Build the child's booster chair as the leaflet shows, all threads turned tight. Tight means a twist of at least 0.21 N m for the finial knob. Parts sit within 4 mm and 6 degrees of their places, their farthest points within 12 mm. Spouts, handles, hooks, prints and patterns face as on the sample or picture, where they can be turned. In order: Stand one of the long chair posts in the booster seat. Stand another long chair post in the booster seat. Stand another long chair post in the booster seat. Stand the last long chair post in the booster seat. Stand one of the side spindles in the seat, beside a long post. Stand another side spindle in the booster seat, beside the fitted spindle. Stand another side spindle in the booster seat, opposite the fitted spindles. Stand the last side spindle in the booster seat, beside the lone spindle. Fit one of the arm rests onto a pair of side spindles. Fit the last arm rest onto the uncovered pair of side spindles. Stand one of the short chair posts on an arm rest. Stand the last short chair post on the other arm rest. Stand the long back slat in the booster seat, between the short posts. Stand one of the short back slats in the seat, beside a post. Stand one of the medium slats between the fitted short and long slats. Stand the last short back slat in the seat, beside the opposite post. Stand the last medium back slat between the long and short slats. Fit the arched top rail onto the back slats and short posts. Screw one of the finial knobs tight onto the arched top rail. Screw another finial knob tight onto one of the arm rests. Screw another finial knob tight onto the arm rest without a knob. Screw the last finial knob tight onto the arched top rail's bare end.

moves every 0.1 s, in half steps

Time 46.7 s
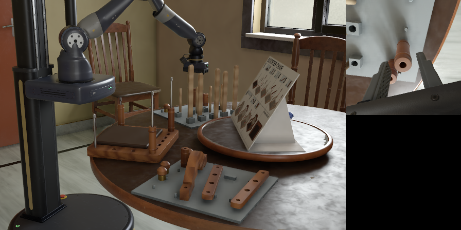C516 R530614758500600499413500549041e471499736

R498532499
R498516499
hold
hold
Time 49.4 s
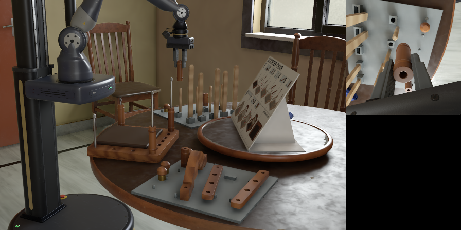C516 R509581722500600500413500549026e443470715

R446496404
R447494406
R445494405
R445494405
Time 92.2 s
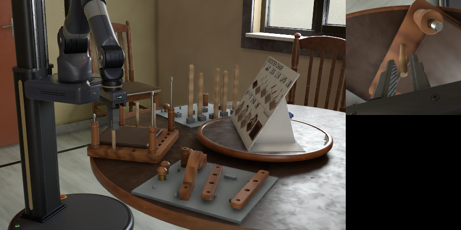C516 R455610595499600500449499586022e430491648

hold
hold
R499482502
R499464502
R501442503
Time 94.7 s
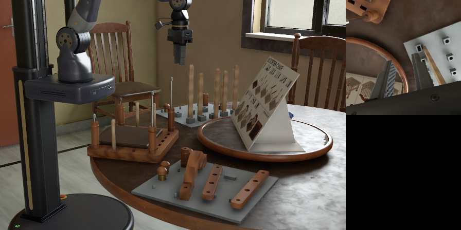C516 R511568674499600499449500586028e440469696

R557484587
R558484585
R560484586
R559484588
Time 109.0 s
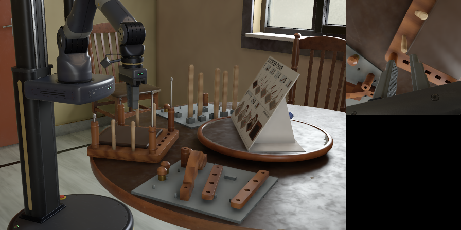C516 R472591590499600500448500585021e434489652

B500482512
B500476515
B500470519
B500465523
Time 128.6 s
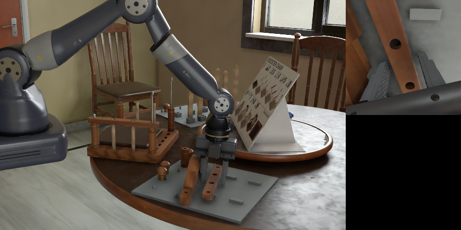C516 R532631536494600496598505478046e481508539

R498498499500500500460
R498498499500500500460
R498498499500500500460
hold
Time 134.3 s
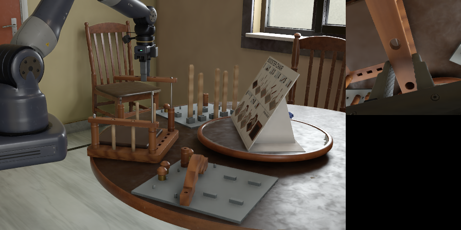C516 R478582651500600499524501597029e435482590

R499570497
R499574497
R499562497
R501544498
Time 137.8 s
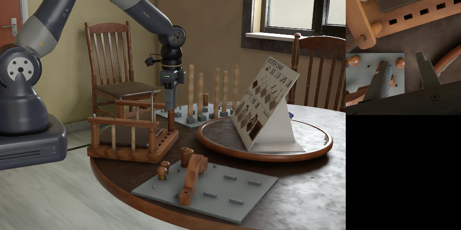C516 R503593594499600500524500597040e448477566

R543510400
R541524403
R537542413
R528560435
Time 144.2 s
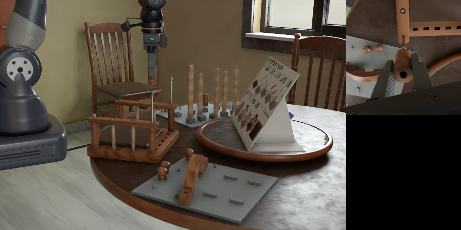C516 R487564586499600499498501600026e423462552

R499522497
R498522499
R500520500
R500518500
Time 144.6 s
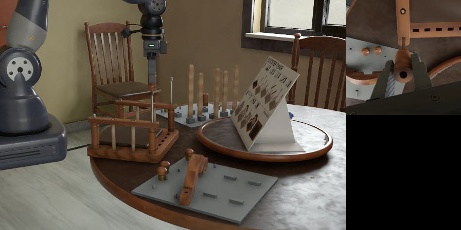C516 R487569586499600499498501600026e426463553

R501520498
R499534497
R498550499
R497574498
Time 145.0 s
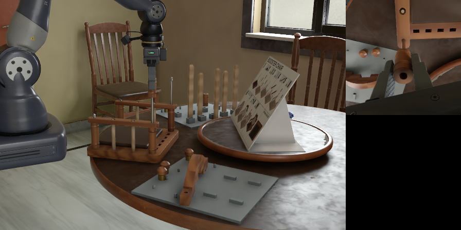C516 R487577586500600499498501600026e429464555

R500596500500500500500
R500574500
R498554499
R499538497
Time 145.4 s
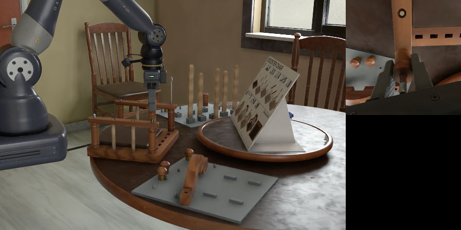C516 R487593586499600499498501600026e438469560

R501524498
R500510500
R498502499
hold
hold
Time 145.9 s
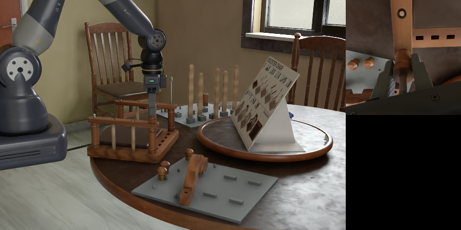C516 R487595586500600499498501600026e440471561

R498498499500500500510
R498498499500500500509
hold
hold
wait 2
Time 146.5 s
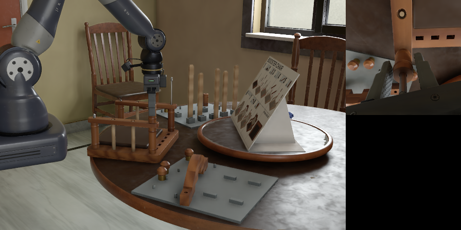C516 R487595586500600499498501600035e440471561

R501482498
R501462498
R498440499
R498424499
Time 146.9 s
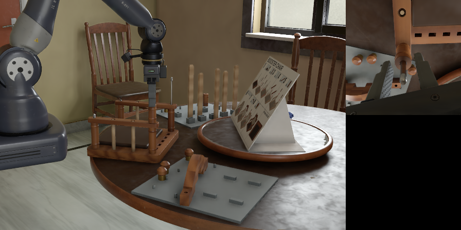C516 R487585586500600499498501600035e436468559

R498416499
R499418497
R501438498
R501462498
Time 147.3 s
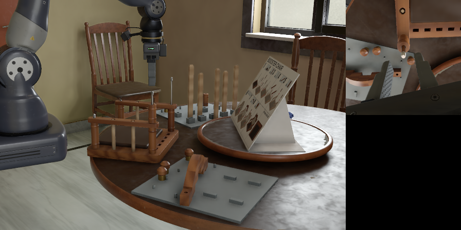C516 R487570586500600499498501600035e426464554

R498482499
R498494499
hold
hold
B500501499
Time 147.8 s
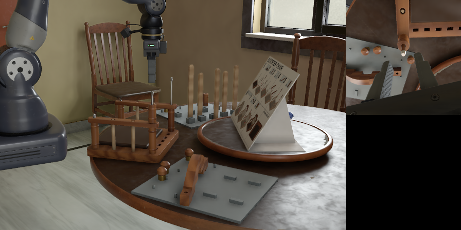C516 R487569586500600499498501600035e425463553

B500506496
B501512492
B501519488
B501525484
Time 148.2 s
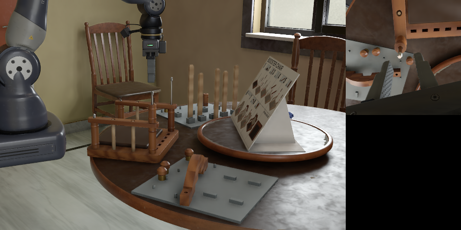C516 R486569588500600499501501600035e424463557

B501530480
B502535476
B503542472
B503547469
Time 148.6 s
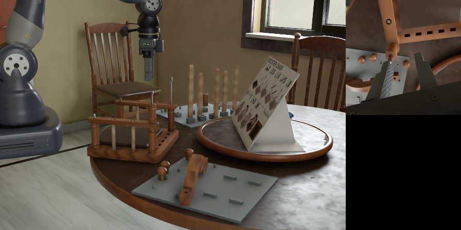C516 R484569596499600499509501600035e420463568

B503552466
B504555463
B505559460
B505562459
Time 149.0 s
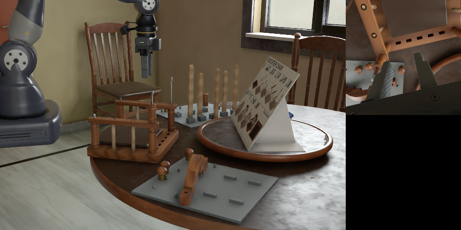C516 R482569607499600499520501598035e415463586

B505566456
B505569454
B505570453
B506571453
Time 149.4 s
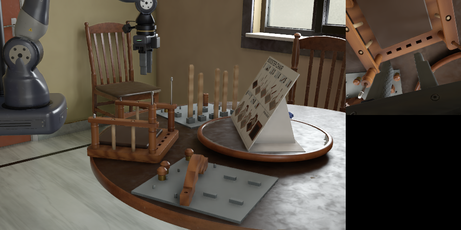C516 R480569622499600500534501594035e411463610

B506573452
B506572452
B506572451
B506571452
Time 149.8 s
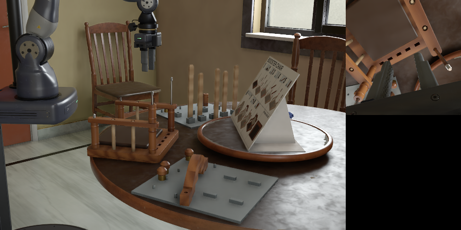C516 R482569637499600500547501588035e412463635

B505570453
B505568455
B505565457
B505563458
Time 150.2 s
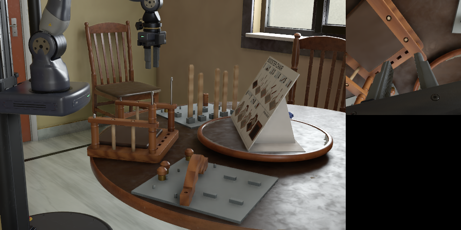C516 R485569651499600500559501581035e415463659

B504560460
B504556463
B503551466
B503546469
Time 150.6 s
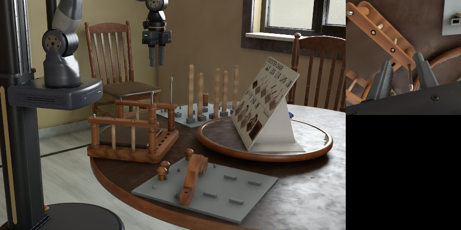C516 R488569662499600500567501574035e420463678

B503541472
B502536476
B501530480
B501525484
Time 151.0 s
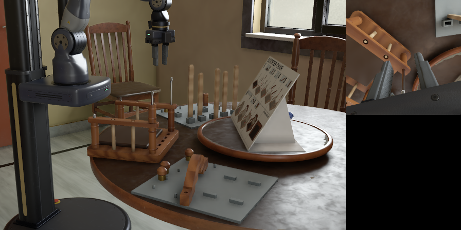C516 R491569668499600500572501569035e425463690

B501519488
B501512492
B500505496
hold
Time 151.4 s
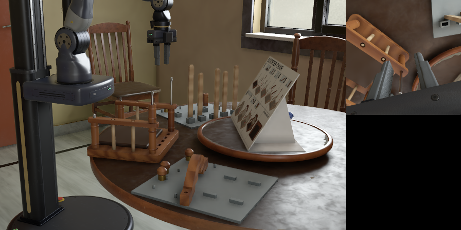C516 R492569670499600500574501568035e427463694

hold
hold
R504496509500500500506
R511494521
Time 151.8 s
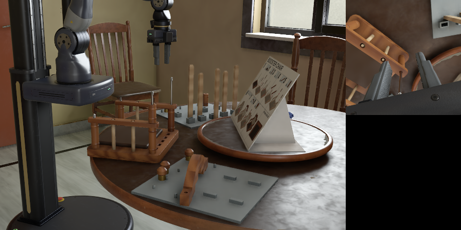C516 R493568671499600500574501568041e427463694

R520504540
R530518558500498500500
R539530573
R544538581
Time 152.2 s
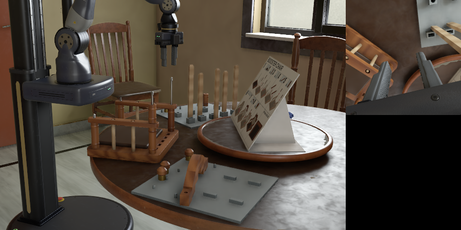C516 R500573684499600499573501568041e432465697

R545538584
R545538587501498498500
R544538586
R545538587501498498500
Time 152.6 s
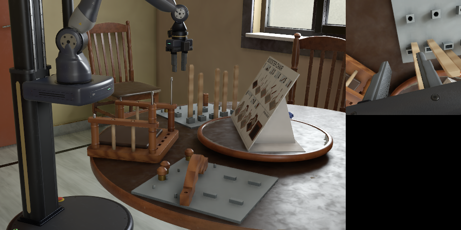C516 R511582703499600499572501569041e443470703

R544538586
R545538584
R545538584501498498500
R544538586
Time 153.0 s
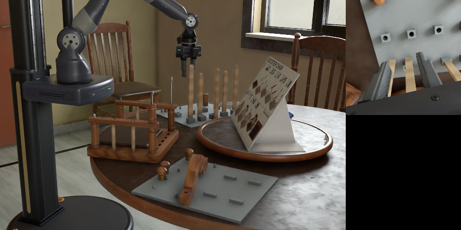C516 R521590722499600499572501570041e455477712

R545536584502498501500
R545536584502498501500
R545538584501498498500
R544538586
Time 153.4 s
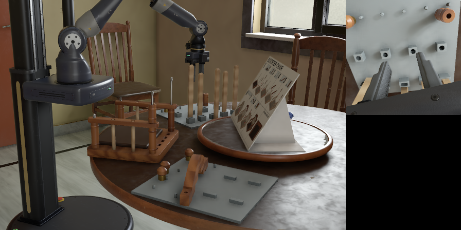C516 R531599741499600499571501571041e465488721

R543536583501498498500
R542536580
R538538572501498498500
R531536561
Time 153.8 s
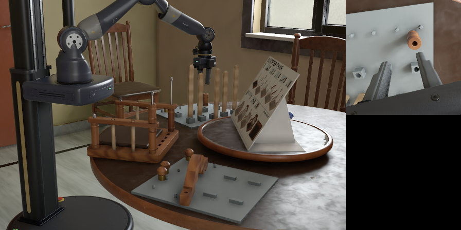C516 R540607758499600499570501572041e473502731

R519532538
R508524517
R501512503
hold
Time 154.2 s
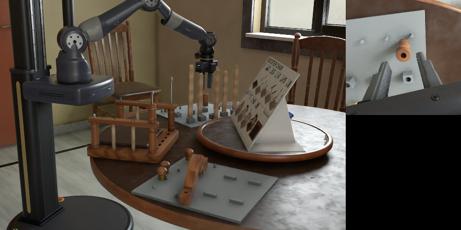C516 R542612761500600499570501572041e476509735

R498498499
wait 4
R498496499
hold
hold
hold
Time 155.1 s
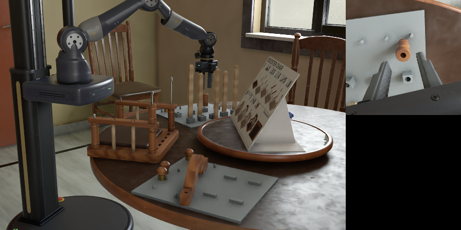C516 R542612762500600499570501572041e476509735

R497516498
R497534498
R498546499
R498550499
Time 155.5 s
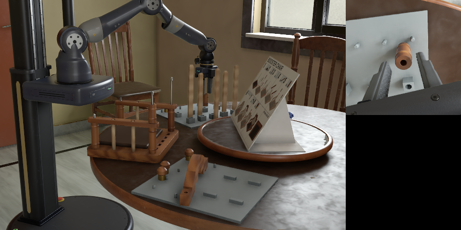C516 R542620761500600499570501572041e477513735

R498544499
R497532498
R498516499
hold
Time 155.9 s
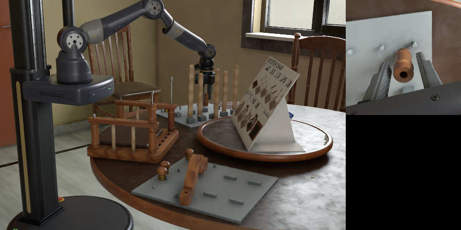C516 R542626761500600499570501572041e479517736

hold
R498498499500500500460
hold
hold
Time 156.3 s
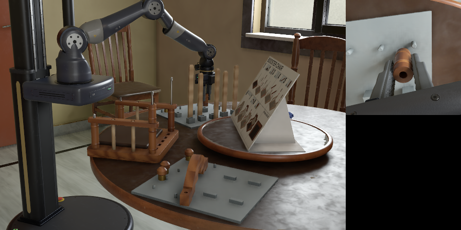C516 R542626761500600499570501572025e479518736

hold
hold
hold
R498480499
R498460499
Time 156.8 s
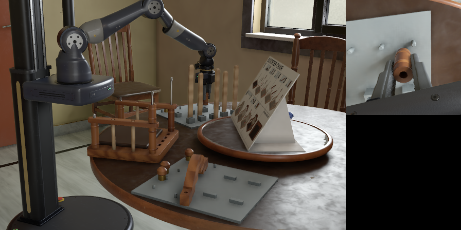C516 R543623761500600499570501572024e479517736

R497438498
R496422500
R497402501
R498394499
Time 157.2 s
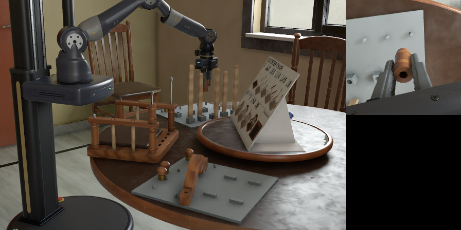C516 R542605762500600499570501572024e475507734

R496390495
R495392490
R490394475
R484402457
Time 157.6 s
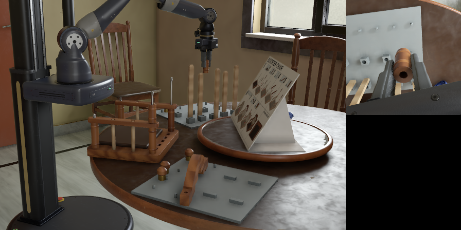C516 R541582758500600499570500572024e468495731

R476416436
R471434421
R468450407
R465464401
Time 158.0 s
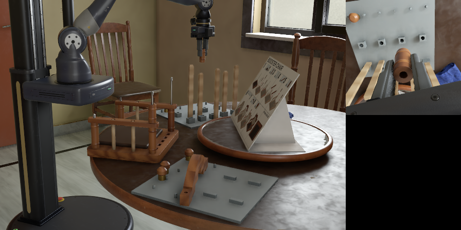C516 R535570740500600500570500572024e459483721

R465472401
R464474398
R464476398
R464474398
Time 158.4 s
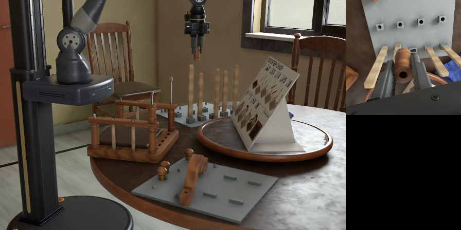C516 R527564718500600500570500572024e451474711

R462474397
R462474397
R464474398
R464474398
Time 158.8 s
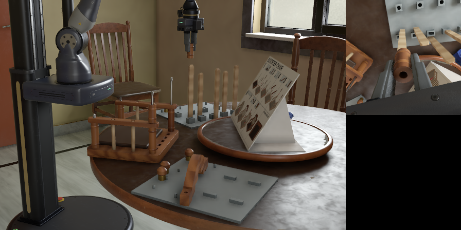C516 R520559696500600500570500572024e442469702

R464474398
R464474398
R463474400
R464474398
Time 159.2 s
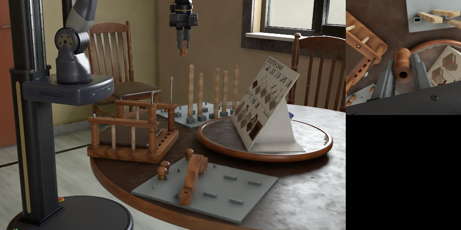C516 R512553674500600500570500572024e436466695

R464478398
R464484398
R465500404
R469518413
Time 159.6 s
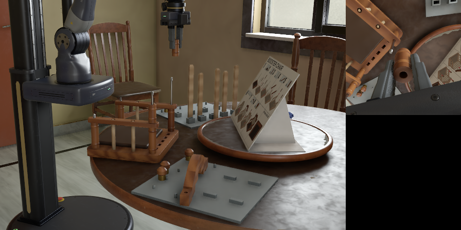C516 R505552653500600500570500572024e433466689

R478542437
R485556463
R493552484
R498536496
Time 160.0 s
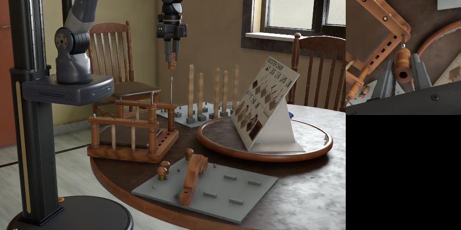C516 R502563645499600500570500572024e436468684

R498518499
R497504501
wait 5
R499498502
hold
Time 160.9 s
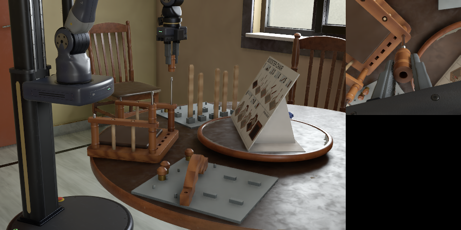C516 R502564646500600500570500572024e436469683

hold
hold
R497512501
R497522501
R498524499
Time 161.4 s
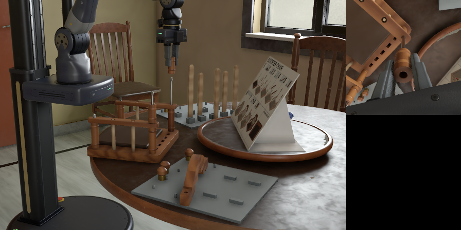C516 R502566646500600500570500572024e437469683

R498520499
R498518499
R497520501
R497534501
